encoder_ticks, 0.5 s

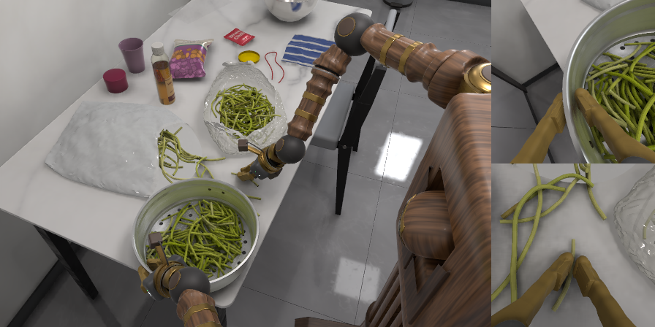R joints 89 49 43 105 -160 -52 -61, 496 -343 16, 59 -19 -79, -31 -95 0, 3. L joints 76 16 70 70 34 25 65, 643 10 67, 64 -40 -66, -53 -85 1, 7. Torso joints 416. Camera 352 381 880, 13 -66 -74, -98 -19 0
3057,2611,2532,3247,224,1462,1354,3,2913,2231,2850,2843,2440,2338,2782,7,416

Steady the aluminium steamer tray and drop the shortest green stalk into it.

3081,2619,2527,3267,238,1455,1344,0,2914,2230,2849,2845,2438,2344,2782,6,416
